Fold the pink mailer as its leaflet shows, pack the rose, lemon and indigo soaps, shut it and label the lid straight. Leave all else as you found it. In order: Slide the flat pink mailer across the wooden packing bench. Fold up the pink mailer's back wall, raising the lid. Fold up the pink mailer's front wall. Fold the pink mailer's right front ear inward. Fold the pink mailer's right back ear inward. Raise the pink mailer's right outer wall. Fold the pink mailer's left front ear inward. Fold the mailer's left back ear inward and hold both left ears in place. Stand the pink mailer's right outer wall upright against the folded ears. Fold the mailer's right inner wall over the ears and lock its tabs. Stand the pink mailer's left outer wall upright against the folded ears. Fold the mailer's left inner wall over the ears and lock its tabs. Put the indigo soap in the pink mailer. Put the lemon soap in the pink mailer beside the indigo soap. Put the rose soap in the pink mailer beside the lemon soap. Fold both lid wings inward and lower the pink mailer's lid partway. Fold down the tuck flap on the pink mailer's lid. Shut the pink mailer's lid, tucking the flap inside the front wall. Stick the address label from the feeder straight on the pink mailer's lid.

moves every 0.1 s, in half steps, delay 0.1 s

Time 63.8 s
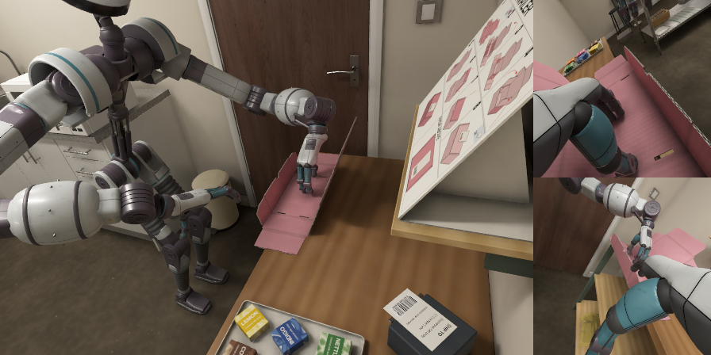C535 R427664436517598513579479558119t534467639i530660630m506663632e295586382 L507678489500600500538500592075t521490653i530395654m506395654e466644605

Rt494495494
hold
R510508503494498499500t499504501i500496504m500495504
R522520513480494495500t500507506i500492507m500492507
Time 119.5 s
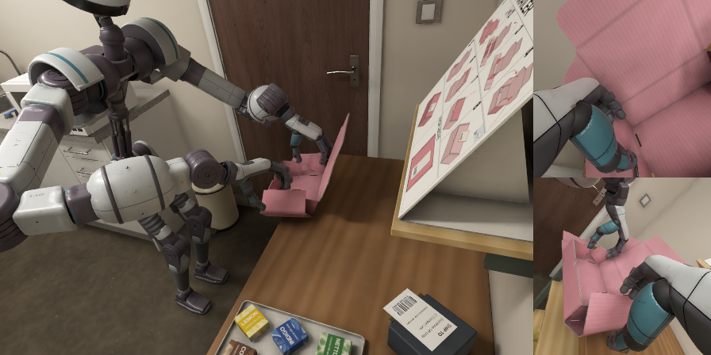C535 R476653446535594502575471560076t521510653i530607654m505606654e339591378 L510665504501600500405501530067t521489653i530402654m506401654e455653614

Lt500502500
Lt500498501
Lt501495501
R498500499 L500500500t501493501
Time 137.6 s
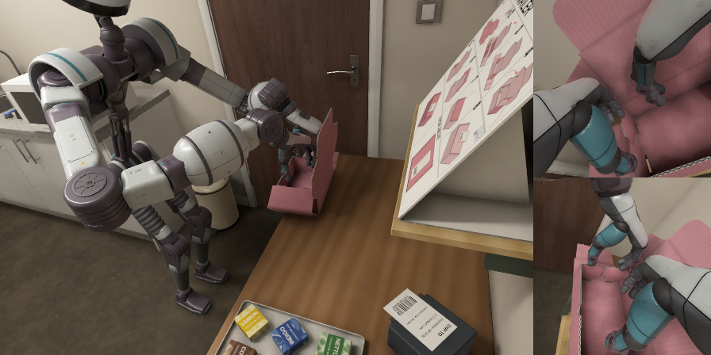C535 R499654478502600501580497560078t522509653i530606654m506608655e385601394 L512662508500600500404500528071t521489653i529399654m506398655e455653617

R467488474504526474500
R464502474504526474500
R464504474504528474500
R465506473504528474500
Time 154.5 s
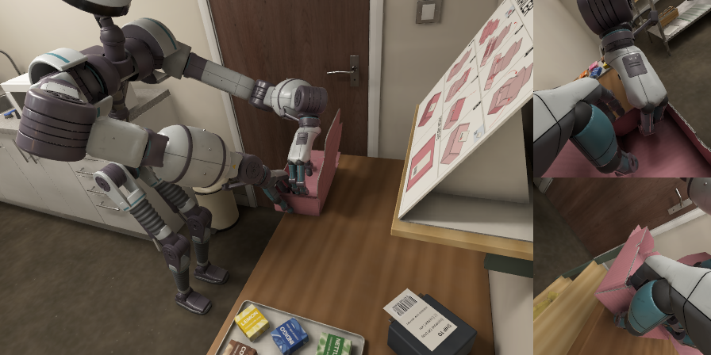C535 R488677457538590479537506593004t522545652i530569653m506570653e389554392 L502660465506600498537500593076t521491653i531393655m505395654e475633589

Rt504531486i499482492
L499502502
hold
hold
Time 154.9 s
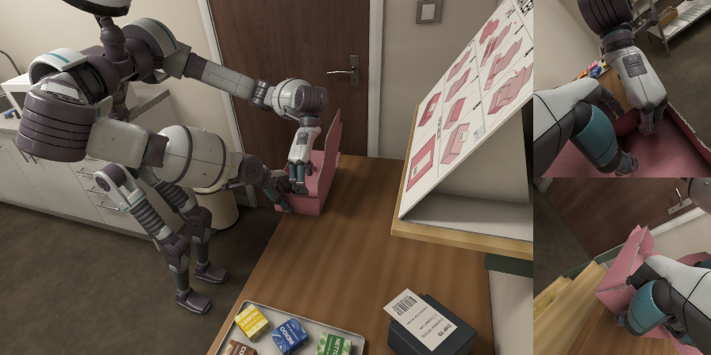C535 R488677457538590479537506593003t522546652i530569653m507570653e389554392 L502659465506600498537500593077t521491653i530393655m506394654e475633589

hold
hold
Rt503528488i500483493m500492496 L501506498
Rt502522491i500487495m500494497 L502512497499498502500
Rt501518493i499490496m500495498 L502518497
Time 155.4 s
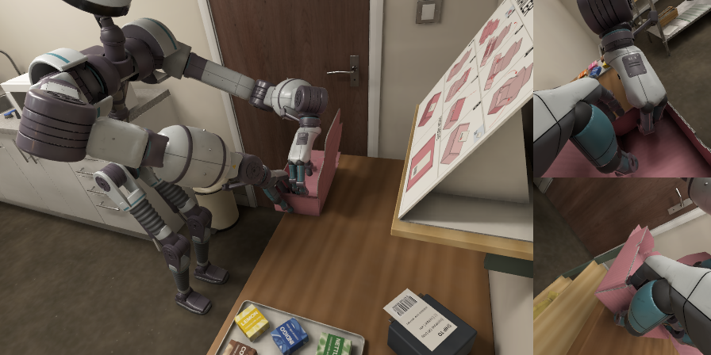C535 R488677457538590479537506593003t522546652i530569653m507570653e389554392 L502660465505600498537500593077t521491653i530393655m506394654e475633589

R501506498t501516494i499491497m500496498 L501520498
Rt501514495i499493497m500497498 L503526499
Rt501513496i500494498m500497499 L503532499503500499500m500498501
Rt501512496m500497499 L503530499m499496502
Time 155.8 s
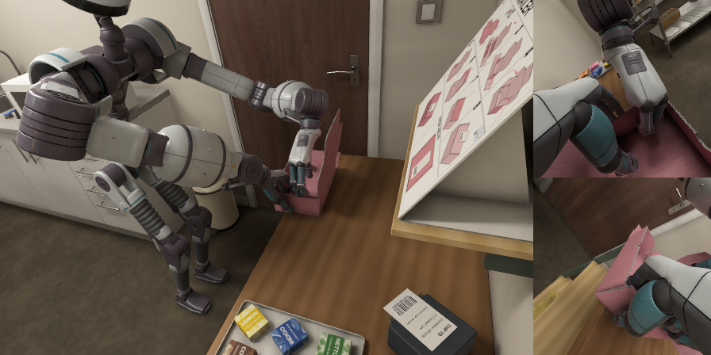C535 R488677457538590479537506593004t522545652i530570653m506570653e389554392 L502661465505600496537502593075t521491653i530394655m506397653e474634589

Rt501511496i500495498
Lm499495502
Rt501511497m500498499 Lm499494502
Ri500496499 Lm499493503
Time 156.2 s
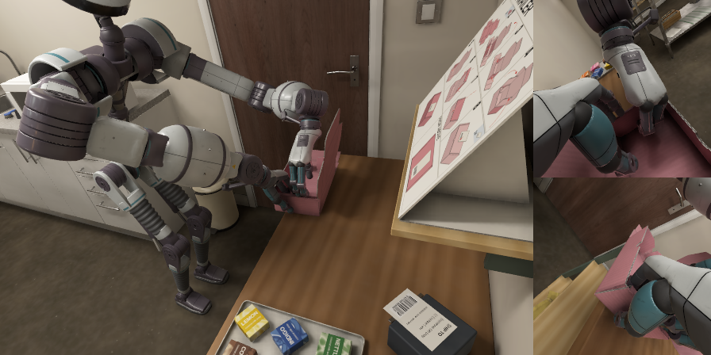C535 R488677457538590479537506593005t521545652i530569653m506570653e389554393 L502661465504600494537504593075t521491653i530394655m506397653e473635590

hold
Rt501510497 Lm499492503
L503528499m499491503
L502522501t500501500i501499500m499489503
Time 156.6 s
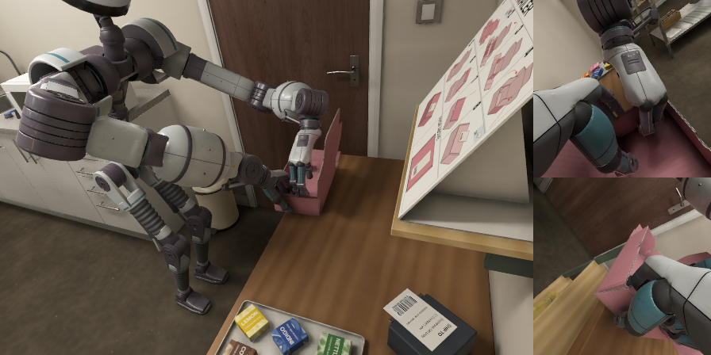C535 R488677457538590479537506593005t521545652i530570653m506570653e389554392 L502661465505600494537504593076t521491653i530393655m506396654e473635590

L503492506509494501500t500505500i501495500m499484502
L503460515508486502500t500508500i501491500m499479502
L499452525503474502500i500492500m499480500
R501504498 L499464537499466502500i499497500m500498499
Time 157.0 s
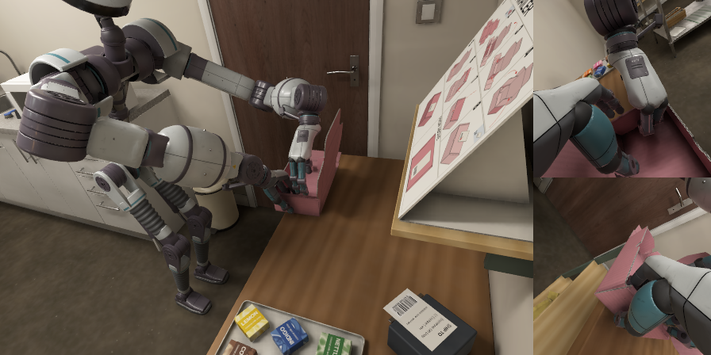C535 R488677457537590479537506593005t522545652i530570653m506570653e389554392 L502656467504600497531502595094t521496653i531386655m505379656e474634591

L498488543498462503500m501507499
L500496544497462505500m501509499
L499498541495462504500
L499498541495462504500
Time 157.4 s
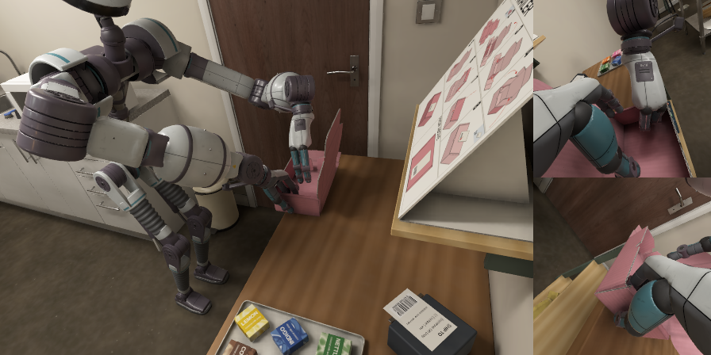C535 R488677457538590479537506593005t522545652i530570653m506570653e389554392 L501653475502600495504504600094t521499653i530385655m506383655e472636602

L500500539498462503500m500501500
L502500536499462502500
L504502533499462502500
L506502529499464502500
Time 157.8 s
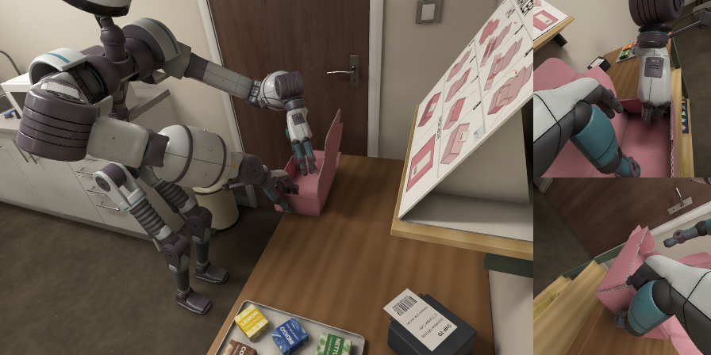C535 R488677457538590479537506593005t522545652i530570653m506570653e389554392 L502652483502600494477506597094t521499653i530385655m506385654e468640612

L508502530501464503500
L509500528502462501500
L507502527502462501500e490506513
L508504526503462502500e490506508
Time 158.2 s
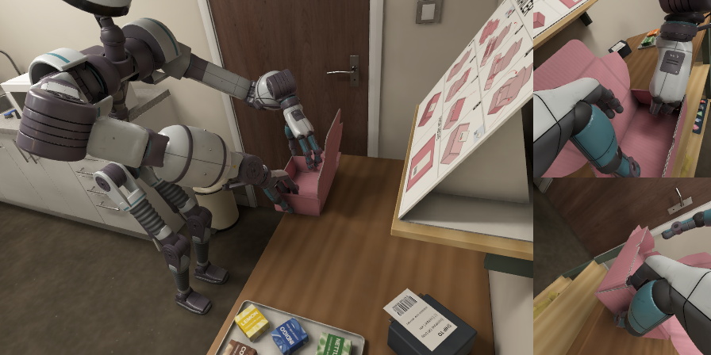C535 R488677457538590479537506593005t522545652i530570653m506570653e389553392 L503652489502600495452506588094t521499653i530385655m506385654e465642616

L508502526503462502500e491506504
L506504525503462502500
L508502526502462501500
L508502526502462501500
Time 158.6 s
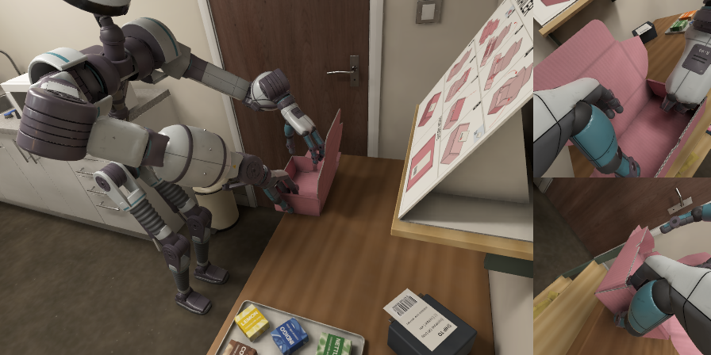C535 R488677457538590479537506593005t522545652i530570653m506570653e389553393 L504653494501600497430503571094t521499653i530385655m506385654e463644618

L508502526502462501500
L508502526504462500500
L513504526504462500500
Rt500510497i500497499m500497498 L518506529503464502500
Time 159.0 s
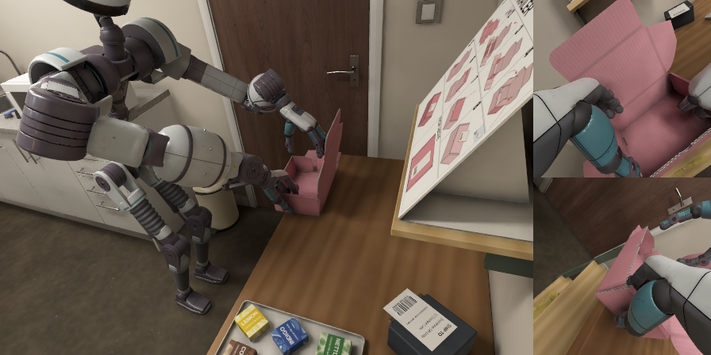C535 R488677457538590479537506593005t522545652i530570653m506570653e389553393 L506653500502600498413502550094t521499653i530385655m506385654e461646617

L533518535503470502500
L545526538502476501500
L535522527503486499500
hold
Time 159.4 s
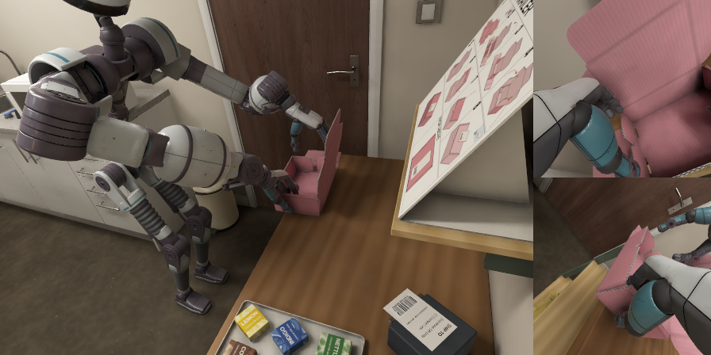C535 R488677457538590479537506593005t521545652i530570653m506570653e389553393 L513656507501600499405501531094t521499653i530385655m506385654e460648617

L502502501
L498502499500500500500
L500504500t500502500i500498500m500498500
L502514501500498500500e501500505
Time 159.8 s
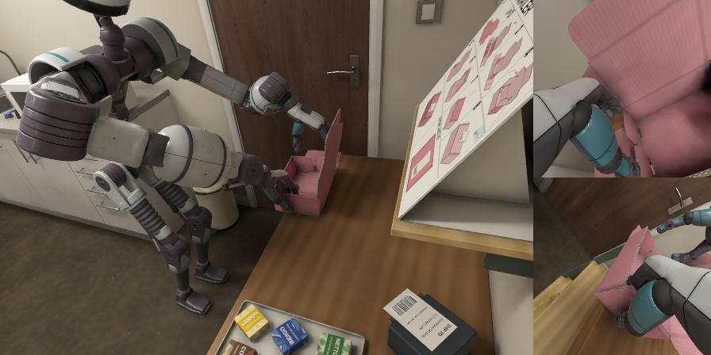C535 R488677457538590479537506593005t521545652i530570653m506570653e389553393 L514657508501600500405501530094t521499653i530385655m506385654e459648617

L505524503
L504524500500498500500
L503518499
L499516497
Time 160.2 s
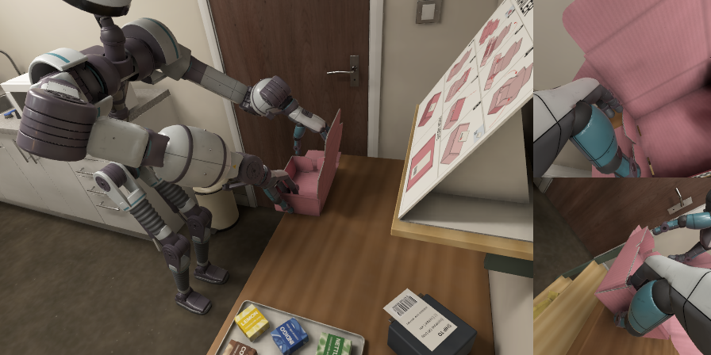C535 R488677457537590479537506593005t521545652i530570653m506570653e389553392 L514660508501600500404501529098t521501653i530383655m506383654e459649618

L500514500
hold
Rt500511497i500496499m500496499 Lt501500500
hold
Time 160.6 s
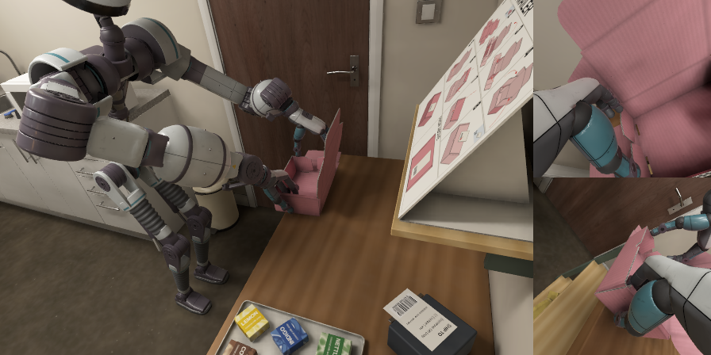C535 R488677457538590479537506593005t521545652i530570653m506570653e389553392 L514662508501600500404501529098t521501653i530383655m506383654e458649618

L500508500
Lt501498500i500501500m500502500
L500510500t501494500i500505500m500505500
L497512501500498500500t501491500i500509500m500509500
L497512501500496500500t501488500i500511500m500510500
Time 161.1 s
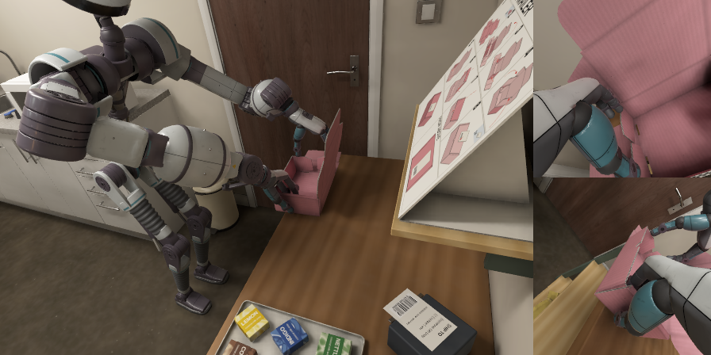C535 R488677457538590479537506593005t521545653i530570653m506570653e389554392 L514662508500600500404500529096t521501653i530384655m506385654e458649618

L497514501t501497500i500501500m500501500
L497516501502498501500t501493501i500506501m500501500
Lt501487501i500510501m500503500
L499520502502498501500t501484500i500514500m500506499
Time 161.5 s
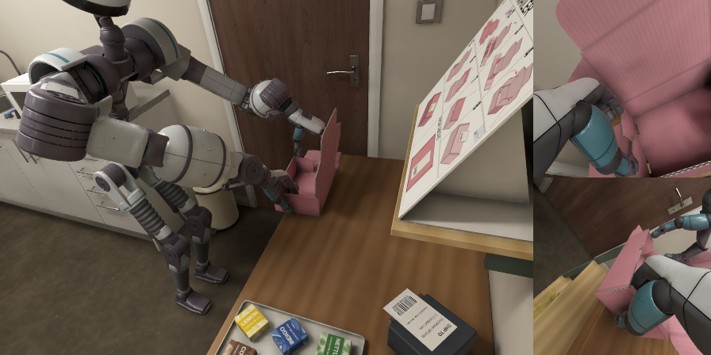C535 R488677457538590479537506593005t521545653i530570653m506570653e389554392 L514662508500600500404500527083t521492653i530387654m506391655e458650618

L499522502
Lt502486499i500510500m500504500
L503522499t502488499i500509500m500505500
Lt501494500i500506500m500503500
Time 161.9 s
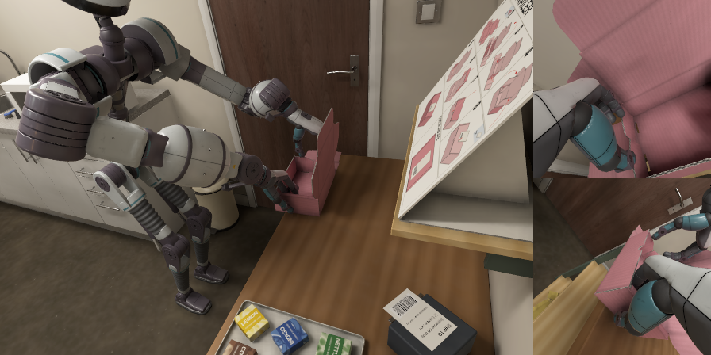C535 R488677457538590479537506593005t521545653i530570653m506570653e389554393 L513662508500600500403500526063t520482653i530398654m506398654e458650618

Lt501500500i500503500m500500501
Lt501504500i500501500m500498500
Lt501506500i501500500m500498500
Lt500506501i500499500m500498500
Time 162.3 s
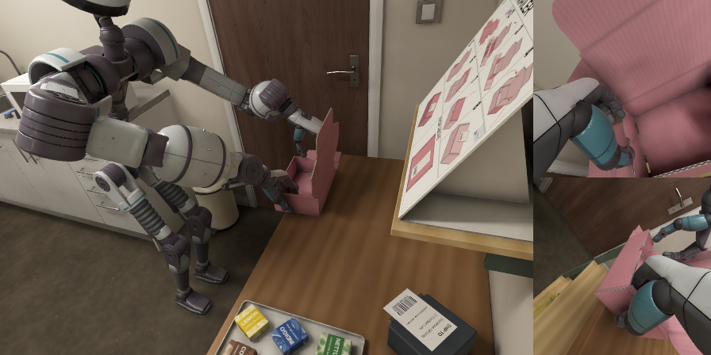C535 R488677457538590479537506593005t521545653i530570653m506570653e389554392 L514662508501600500403501526056t521477652i530400654m506401655e458650618

Lt500507501
Li500498500
Lt500508501m500498500
Rt501517493i500491497m500493496
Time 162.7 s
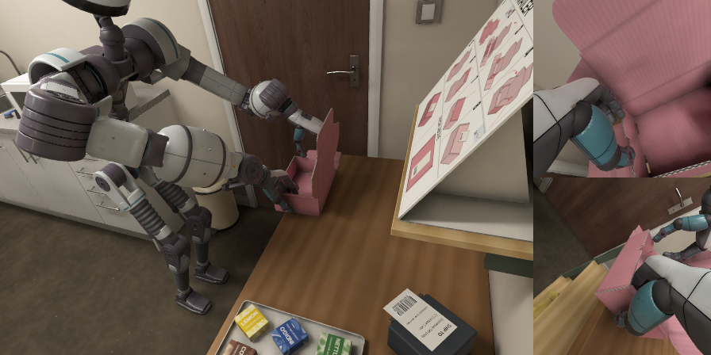C535 R488677457538590479537506593005t521545653i530570653m506570653e389554392 L514662508501600500403501526057t521477652i529400654m506400654e458650618

Rt503529488i500484494m501489495
Rt503532486i500482493m501488494 Lt500508501
Rt503533485i499481492m501488494 Li500498501
L490508497
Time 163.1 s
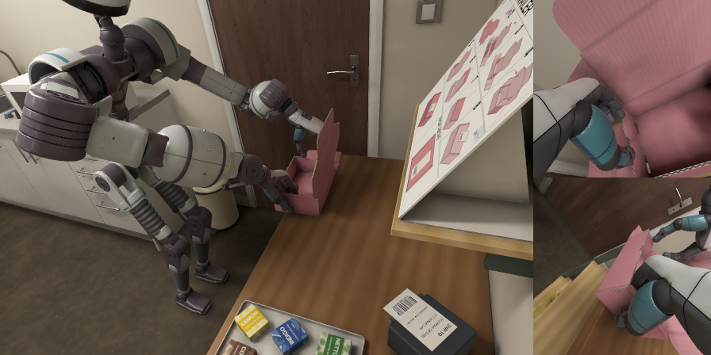C535 R488677457538590479537506593003t522545652i530569653m506569653e389554392 L514662508501600500403501526058t521478652i530400654m506399654e458650618

Rm500488494 L470478487502504501500
L458458477502512501500
L463456469500524500500i500501500m500501500
L475478467498534499500t500502500i500499500m500499500
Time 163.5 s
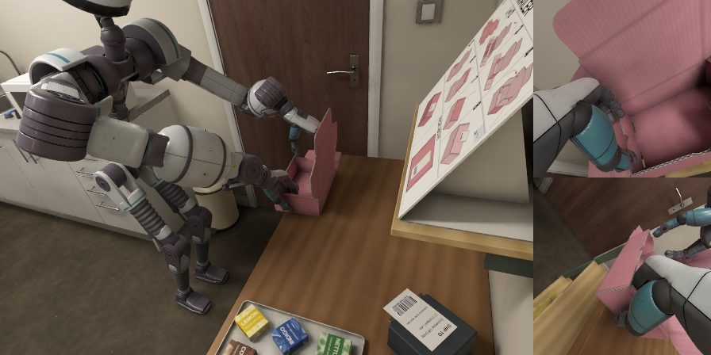C535 R488677457537590479537506593003t521546652i528569653m505569653e389553392 L509658506500600500404500529066t521485653i529398655m506398654e459650616

L485492470498540499500
L491496472498540499500e510482515
L496498472498540499500
L496498472496540500500
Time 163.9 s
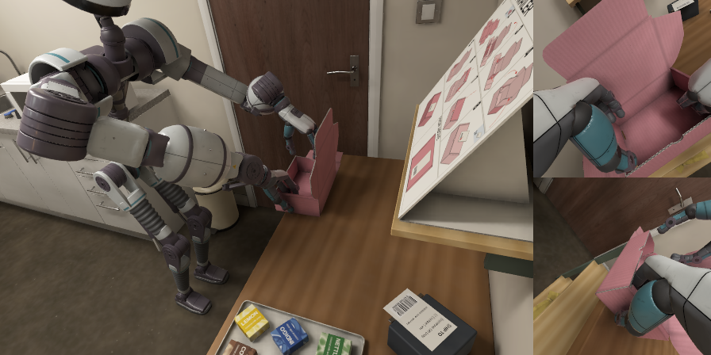C535 R488677457537590479537506593003t521546652i528569653m505569653e389553393 L505655499501600500415501553069t521486653i529397655m506397654e461647616

Rt503529488i501483493m501489495 L495500474496540500500
Rt504532486i501481492m501488494 L495500474497540498500
L496500472498542499500
L497500473497540501500
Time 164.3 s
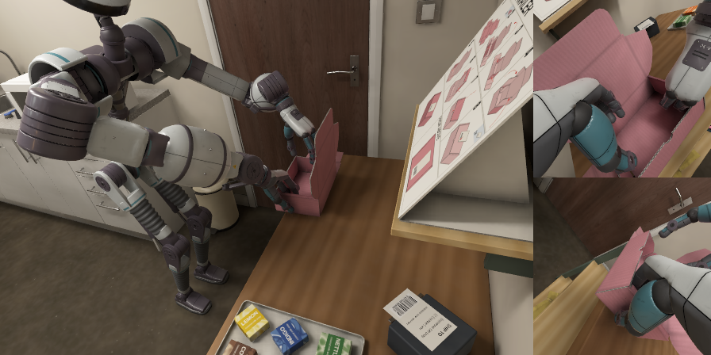C535 R489677457538590479537506593003t521546652i529569653m505569653e390553393 L504654494502600498433503574069t521486653i529397655m506397654e463644618

L497498473496540500500
L496498472497540498500
L497498470498540499500
L498498468498540499500
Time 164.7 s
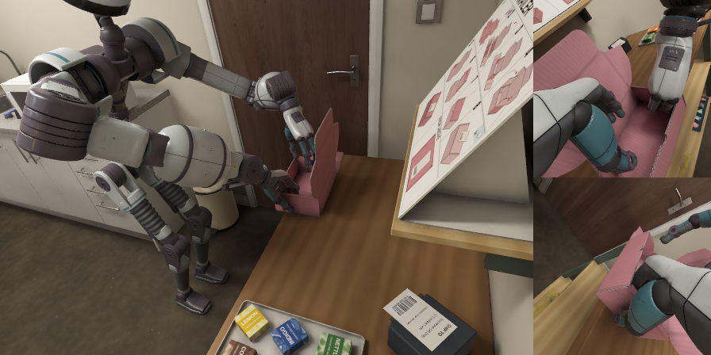C535 R489677457538590479537506593003t521546652i529569653m505569653e389553393 L502654488502600496457505590069t521486653i529397655m506397654e465641617

L499500467498540499500
L498500464499540497500
L499500462500538496500
L500500461503538495500
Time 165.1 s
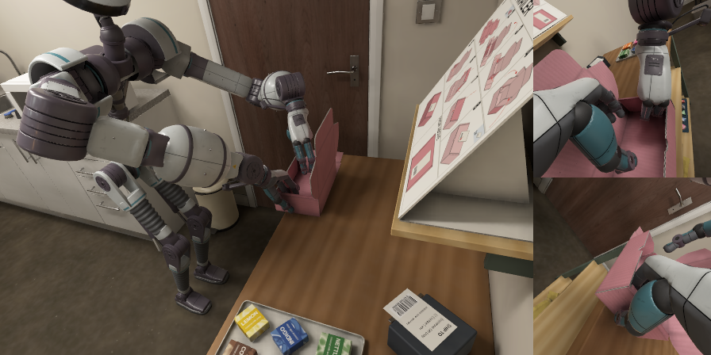C535 R489677457538590479537506593003t521546652i529569653m505569653e389553393 L502653481502600494484506599069t521486653i529397655m506397654e469638611

L500502456504538493500
L501500454504538493500
L500502453504538493500
L501508454504538493500
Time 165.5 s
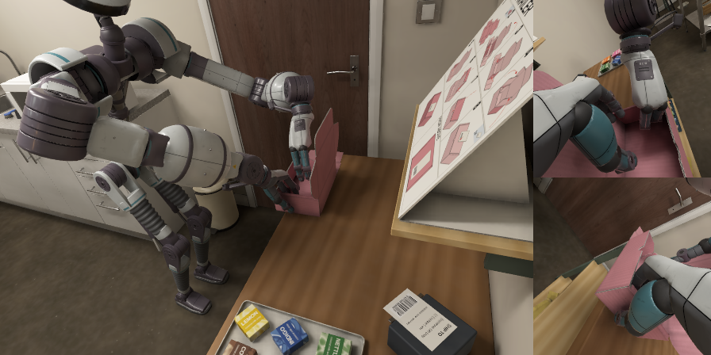C535 R489677457538590479537506593003t521546652i529569653m505569653e389553393 L502653473506600496512504599069t521486653i529397655m506397654e473634601

L501524459504534493500
L500532468503526495500
L501520482502514497500
L500506496
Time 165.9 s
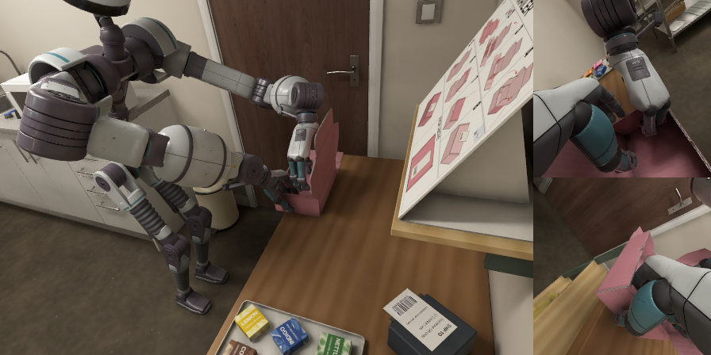C535 R489677457538590479537506593003t521546652i529569653m505569653e389553393 L503657465509600497535500594069t521486653i529397655m506397654e475632591

hold
hold
hold
L505510496500502500500
